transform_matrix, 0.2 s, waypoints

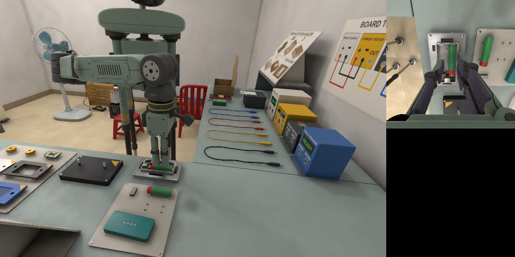R 724 38 913, 3 0 -100, 95 -32 3, 24. Base. Camera 1161 16 1241, -86 21 -47, 21 98 5
matrix: 0.319 0.947 0.026 0.724 0.948 -0.319 -0.003 0.038 0.005 0.025 -1.000 0.913; gripper: 0.024
base: 0.000 0.000 0.000

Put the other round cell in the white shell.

matrix: 0.328 0.941 0.079 0.763 0.945 -0.327 -0.027 0.031 0.001 0.084 -0.997 0.914
